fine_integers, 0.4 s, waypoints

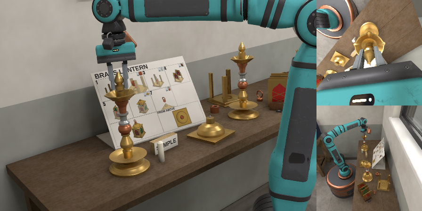R 362 331 276, 0 1 -100, 32 95 1, 28. Camera -636 690 516, 86 -42 -29, -46 -89 -9
36238,33065,27592,5151,30970,96,2770

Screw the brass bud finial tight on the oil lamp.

36133,33083,27637,18948,25049,6,1936
